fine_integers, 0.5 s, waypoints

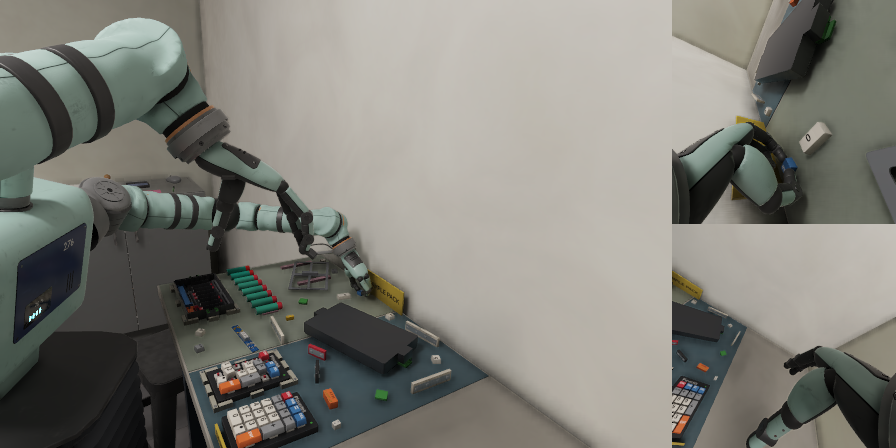R 480 -199 1139, 0 0 -100, 100 0 0, 81, tips 13 -10 103, 18 89 104, 3 90 105. L 690 317 805, 26 16 -95, -49 87 1, 5, tips 15 -26 90, 16 -50 91, 6 -36 59. Base. Camera 524 -631 1297, 9 95 -30, 100 -9 2
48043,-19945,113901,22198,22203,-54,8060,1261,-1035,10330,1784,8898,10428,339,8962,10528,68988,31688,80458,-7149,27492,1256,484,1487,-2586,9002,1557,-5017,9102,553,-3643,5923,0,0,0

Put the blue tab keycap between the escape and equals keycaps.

48042,-19941,113902,22207,22212,-44,8060,1258,-1031,10331,1784,8896,10429,337,8961,10529,68694,31372,84307,-7149,27492,1256,0,1536,-2956,8848,1579,-4637,8973,555,-3649,5520,-10,4,-1
